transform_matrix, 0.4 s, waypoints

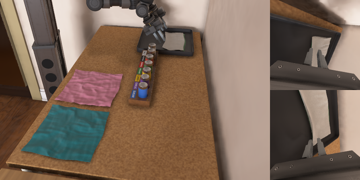R 533 -17 59, 55 -16 -82, 78 -24 57, 16. L 586 155 60, 55 -17 -82, 78 -24 58, 16. Base. Camera 207 -1283 677, 10 79 -61, 99 -13 0
right matrix: 0.289 0.785 0.548 0.533 0.957 -0.239 -0.163 -0.017 0.003 0.572 -0.820 0.059; gripper: 0.016
left matrix: 0.289 0.780 0.554 0.586 0.957 -0.237 -0.165 0.155 0.003 0.579 -0.816 0.060; gripper: 0.016
base: 0.000 0.000 0.000

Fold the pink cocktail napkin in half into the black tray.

right matrix: 0.290 0.785 0.548 0.503 0.957 -0.239 -0.164 -0.008 0.003 0.572 -0.820 0.129; gripper: 0.040
left matrix: 0.289 0.786 0.546 0.555 0.957 -0.238 -0.164 0.165 0.001 0.570 -0.821 0.130; gripper: 0.040
